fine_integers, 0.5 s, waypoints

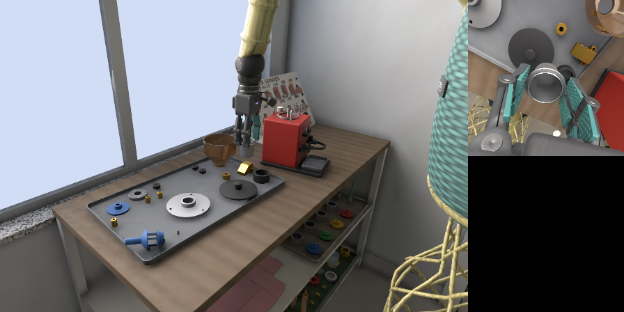R 651 -243 962, 1 0 -100, -7 -100 0, 57. Base. Camera 301 628 1327, 38 -83 -42, -91 -42 1
65083,-24253,96183,31364,-1156,155,5692,0,0,0

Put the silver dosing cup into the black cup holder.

53500,-34264,107357,31360,-1028,9,4724,-5,5,-1
